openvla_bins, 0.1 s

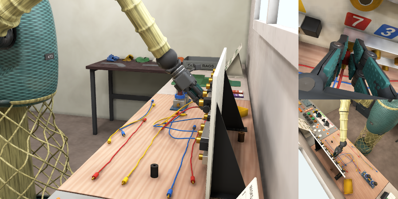R 221 10 1226, 66 75 2, -27 26 -93, 13. Camera 527, 0 -96 -27

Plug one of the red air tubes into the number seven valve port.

128 128 128 128 128 128 0
